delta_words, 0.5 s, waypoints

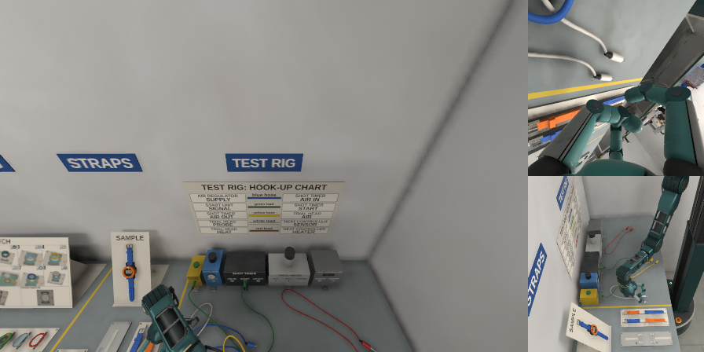R -336 814 137, -12 74 -66, -14 -67 -73, 32, tips 0 28 109, 19 11 136, -20 11 137. Base. Head 0 33. Camera 1668, 0 55 84, 100 0 0

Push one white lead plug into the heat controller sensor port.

R right 3 down 12 away 2 tipaway 6 cw 9 tipright 3 open 1t500502497i500500501m500501501
